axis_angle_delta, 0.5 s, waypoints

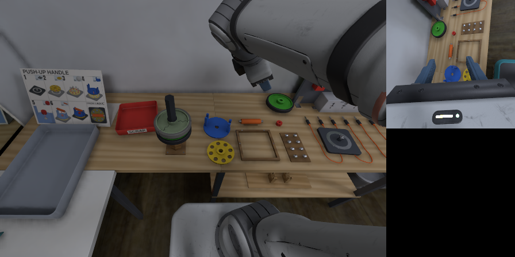R 404 -43 472, 41 -54 -73, -91 -18 -38, 63. Base. Camera -1 149 742, 63 0 -78, -1 -100 0

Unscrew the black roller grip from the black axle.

position: 2.1 6.8 -2.3; rotation: 0.50 -0.36 -0.79 54.9; gripper: 6.0
base: 0.0 0.0 0.0
